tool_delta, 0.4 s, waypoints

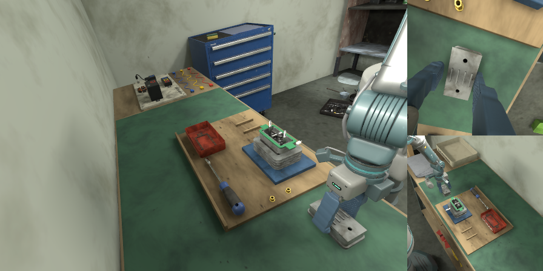R 248 449 271, 1 100 1, 93 -1 37, 62. Base. Camera 1317, -9 57 82, 99 16 0

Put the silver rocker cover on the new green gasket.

R501498506498500501500
